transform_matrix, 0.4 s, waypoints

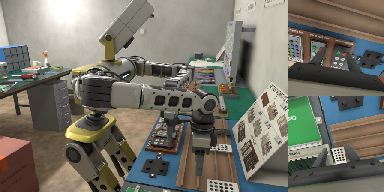R 480 -295 885, 0 0 -100, -10 99 0, 56. L 343 -65 856, 0 0 -100, 7 -100 0, 64. Base. Camera 518 -908 1300, -32 90 -30, 94 33 -1
right matrix: -0.995 -0.104 -0.004 0.480 -0.104 0.995 0.000 -0.295 0.004 0.001 -1.000 0.885; gripper: 0.056
left matrix: 0.998 0.069 0.000 0.343 0.069 -0.998 -0.001 -0.065 0.000 0.001 -1.000 0.856; gripper: 0.064
base: 0.000 0.000 0.000

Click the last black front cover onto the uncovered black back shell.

right matrix: -0.995 -0.104 -0.004 0.480 -0.104 0.995 0.000 -0.295 0.004 0.000 -1.000 0.885
left matrix: 0.998 0.069 -0.001 0.466 0.069 -0.998 -0.002 0.043 -0.001 0.002 -1.000 0.861
